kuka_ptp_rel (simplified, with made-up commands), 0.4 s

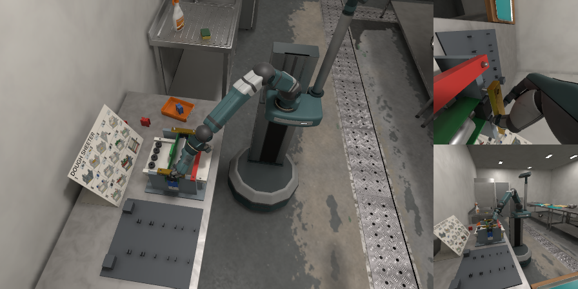R joints 42 41 80 4 -57, 601 -515 198, 1 -68 -73, 100 0 1, 10, tips 16 28 124, 17 62 126, 7 45 63. Torso joints 645. Base. Camera 1230 -245 1305, -59 -7 -80, -14 99 2

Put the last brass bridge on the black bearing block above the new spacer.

PTP_REL {A1 0.00, A2 1.33, A3 0.36, A4 -1.70, A5 0.00}
GRIP(0.0)
